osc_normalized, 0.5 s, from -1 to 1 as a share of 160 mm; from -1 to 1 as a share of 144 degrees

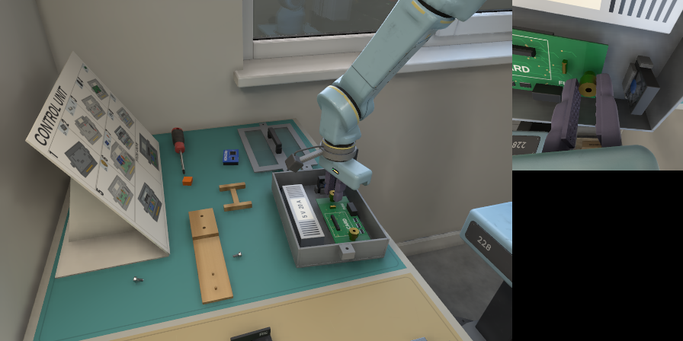R 436 -219 45, 0 0 -100, 28 -96 0, 16. Base. Camera 739 308 495, -21 -80 -57, -97 25 1

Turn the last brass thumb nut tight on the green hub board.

[-0.036, 0.002, 0.002, -0.003, 0.001, -0.320, 1.00, 0.000, 0.000, 0.000]
